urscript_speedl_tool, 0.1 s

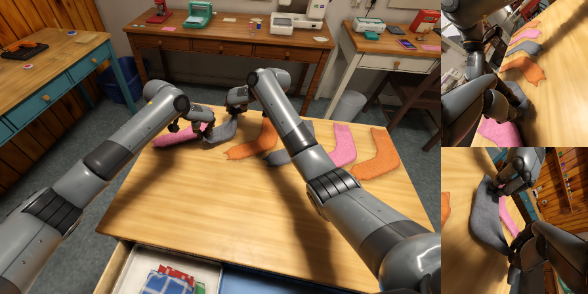R 58 507 629, 1 91 41, -98 -7 18, 0, tips 17 40 122, 24 57 124, 6 53 123, -14 43 56. L -56 506 503, 0 99 10, -93 4 -38, 0, tips 16 -36 125, 24 -52 125, 6 -50 126, -14 -43 56. Base. Head -7 49. Camera 678, 0 75 66, 100 0 0

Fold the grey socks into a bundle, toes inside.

speedl(in_tool([-0.015, 0.003, -0.038, 0.00, 0.00, 0.00]), a=5) # right
rq_move(255) # right
set_thumb([0.000, 0.000, 0.000]) # right
set_index([0.000, 0.000, 0.000]) # right
set_middle([0.000, 0.000, 0.000]) # right
set_ring([0.000, 0.000, 0.000]) # right
speedl(in_tool([-0.004, -0.002, -0.046, 0.00, 0.00, 0.00]), a=5) # left
rq_move(255) # left
set_thumb([0.000, 0.000, 0.000]) # left
set_index([0.000, 0.000, 0.000]) # left
set_middle([0.000, 0.000, 0.000]) # left
set_ring([0.000, 0.000, 0.000]) # left
set_base([0.000, 0.000, 0.00])
set_head([0.00, 0.00])
